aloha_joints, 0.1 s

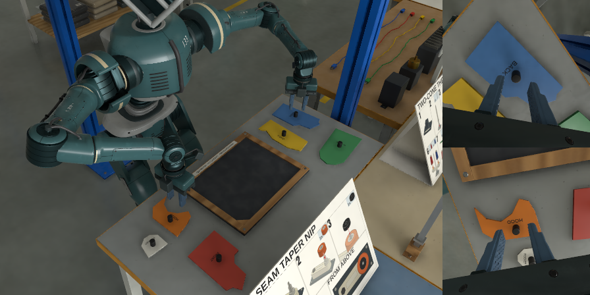R joints 111 58 -123 125 -89 72 -31, 364 -236 90, 0 1 -100, 100 8 0, 35. L joints 24 80 -33 114 78 -86 -25, 362 405 55, 0 1 -100, 81 59 0, 36. Torso joints 382. Base. Camera 975 -751 1072, -47 54 -70, 75 66 2
[0.421, 1.400, -0.569, 1.992, 1.366, -1.509, -0.429, 0.33, 1.939, 1.013, -2.143, 2.180, -1.549, 1.250, -0.542, 0.32, 0.382, 0.000, 0.000, 0.000]

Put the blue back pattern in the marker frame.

[0.422, 1.401, -0.569, 1.992, 1.367, -1.509, -0.427, 0.33, 1.891, 1.084, -2.166, 2.172, -1.613, 1.237, -0.477, 0.32, 0.382, 0.000, 0.000, 0.000]
